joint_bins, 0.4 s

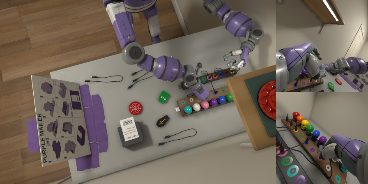R joints 92 9 -96 65 44 -40 63, 612 91 62, 3 17 -98, 95 31 8, 0, tips 35 65 102, 21 42 64, 5 40 64, -10 38 59. L joints 46 29 5 74 112 -76 -16, 531 209 232, -11 -95 -29, -90 22 -39, 10, tips 18 -29 106, 18 -65 108, 7 -43 74, -10 -41 66. Torso joints 467. Base. Camera 703 -345 1181, -21 10 -97, 39 92 1

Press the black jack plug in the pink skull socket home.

118 121 128 111 124 138 125 0 128 128 128 128 128 128 129 129 128 128 128 128 129 128 128 127 128 128 127 27 128 128 128 128 128 128 128 128 128 128 128 128 128 128 128 128
